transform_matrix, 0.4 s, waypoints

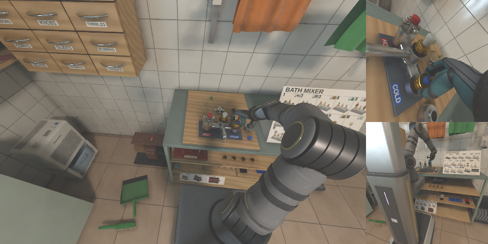R 487 -76 850, 0 0 -100, 84 55 0, 33, tips 7 16 104, 20 61 105, 3 62 105. Base. Camera 16 165 1405, 63 6 -77, 9 -100 0
matrix: -0.548 0.837 0.001 0.487 0.837 0.548 0.003 -0.076 0.002 0.003 -1.000 0.850; gripper: 0.033; thumb: 0.007 0.016 0.104; index: 0.020 0.061 0.105; middle: 0.003 0.062 0.105
base: 0.000 0.000 0.000

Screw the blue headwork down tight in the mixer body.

matrix: -0.582 0.813 0.001 0.488 0.813 0.582 0.003 -0.076 0.001 0.003 -1.000 0.852; gripper: 0.034; thumb: 0.006 0.014 0.104; index: 0.020 0.062 0.105; middle: 0.003 0.063 0.105
